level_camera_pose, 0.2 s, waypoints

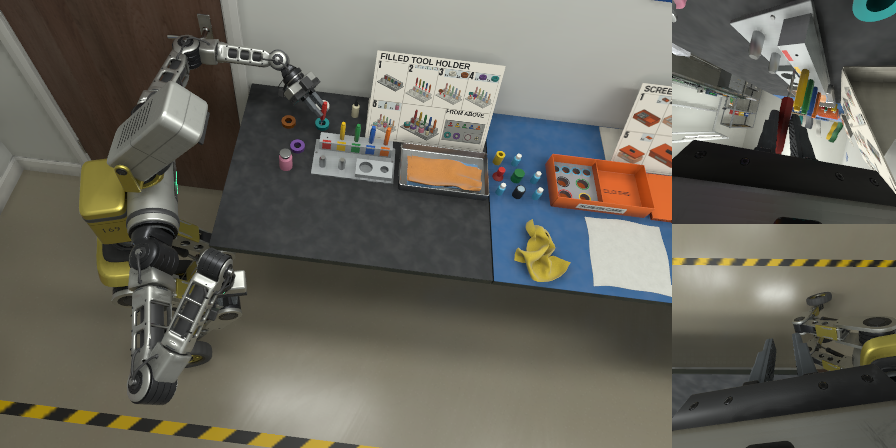R -203 1205 458, 0 100 0, -99 0 -13, 25. L 27 1231 1123, 68 46 -57, 64 2 77, 16. Base. Camera 1387, 5 87 49, 100 -6 0
R449801365500600500401500487025 L507808531568546443564502577016 B500500500

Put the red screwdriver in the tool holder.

L509810529569542441564501577000
